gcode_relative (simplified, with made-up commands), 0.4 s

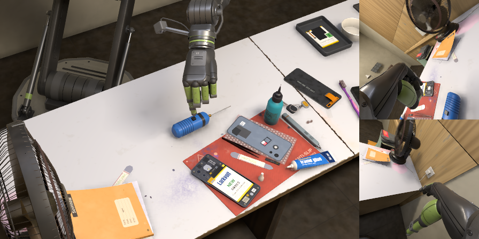R 425 28 303, 0 0 -100, 100 0 0, 96, tips 15 -12 123, 21 106 124, 4 106 125, -13 107 122, -28 104 102. L 480 528 130, 30 20 -93, -95 -5 -31, 0, tips 21 -44 90, 16 -56 127, 6 -43 81, -10 -39 69, -22 -38 61. Camera 1325 641 1065, -65 -11 -76, -24 97 6

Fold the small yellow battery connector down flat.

T2 G91 G1 X0.0 Y0.0 Z0.0 A0.0 B0.0 C0.0 S96.0
T2 M100 (thumb) -4.0 46.1 16.9
T2 M100 (index) 4.3 -32.8 -4.6
T2 M100 (middle) -1.5 -54.3 30.8
T2 M100 (ring) -2.2 -62.1 44.1
T2 M100 (little) -6.6 -63.2 38.0
